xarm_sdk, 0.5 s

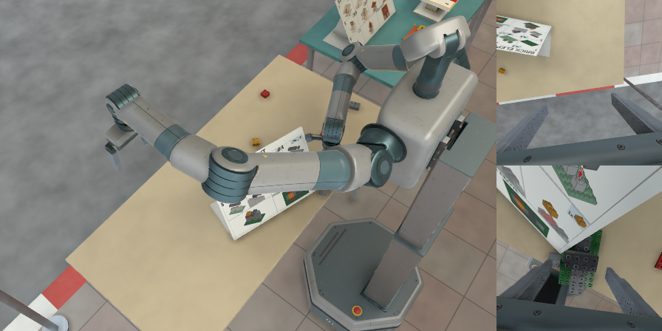R 304 -7 86, 0 0 -100, 36 -93 0, 107. L 647 568 575, 21 0 -98, 0 100 0, 128. Base. Camera -126 924 1658, 37 -40 -84, -78 -63 -4
right.set_servo_cartesian([304.2, -7.0, 86.0, -180.0, 0.2, 21.3])
right.set_gripper_position(709)
left.set_servo_cartesian([646.7, 568.0, 574.5, 180.0, 12.0, 179.9])
left.set_gripper_position(850)
base.move(0.0, 0.0, 0.0)

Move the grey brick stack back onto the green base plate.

right.set_servo_cartesian([291.4, -13.7, 118.9, -179.9, 0.1, 21.4])
right.set_gripper_position(850)
left.set_servo_cartesian([645.3, 567.3, 575.3, 180.0, 12.1, 179.9])
base.move(-0.1, -0.1, 0.0)
